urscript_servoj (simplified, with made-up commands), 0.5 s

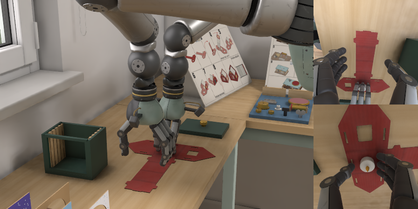R joints 92 -1 -116 83 -63 2 64, 508 52 22, 5 2 -100, -34 94 0, 53, tips 0 -36 145, 23 33 146, 0 35 146, -23 34 146. L joints 105 45 -124 119 -65 -2 1, 444 233 74, 1 0 -100, 94 35 0, 92, tips 0 56 145, 23 -54 147, 0 -54 147, -23 -54 147. Torso joints 721. Base. Camera -248 1003 550, 61 -72 -32, -77 -64 -1
right: servoj([1.5982, -0.0120, -2.0212, 1.4404, -1.0986, 0.0286, 1.1208])
right: rq_move(147)
right: set_thumb([0.000, -0.036, 0.145])
right: set_index([0.023, 0.033, 0.146])
right: set_middle([0.000, 0.035, 0.146])
right: set_ring([-0.023, 0.034, 0.146])
left: servoj([1.8292, 0.7865, -2.1590, 2.0789, -1.1265, -0.0386, 0.0154])
left: rq_move(69)
left: set_thumb([0.000, 0.056, 0.145])
left: set_index([0.023, -0.054, 0.147])
left: set_middle([0.000, -0.054, 0.147])
left: set_ring([-0.023, -0.054, 0.147])
set_torso([0.721])
set_base([0.000, 0.000, 0.0000])

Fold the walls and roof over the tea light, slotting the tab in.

right: servoj([1.6337, 0.0011, -1.9912, 1.4729, -1.1306, 0.0469, 1.1361])
right: rq_move(148)
right: set_index([0.023, 0.034, 0.146])
left: rq_move(68)
set_base([0.000, 0.000, 0.0003])
